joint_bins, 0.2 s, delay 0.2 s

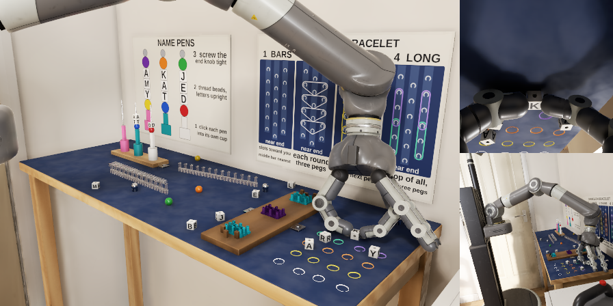R joints 29 68 -23 61 -16 73 23, 511 -496 6, -30 -12 -94, 9 -99 10, 11, tips 0 -20 157, 30 117 164, 0 14 160, -30 117 164. Torso joints 761. Base. Camera -156 -706 336, 78 57 -26, 59 -81 0

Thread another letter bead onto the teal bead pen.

132 112 131 144 138 117 141 0 128 128 128 128 124 131 128 128 128 128 124 130 128 128 128 128
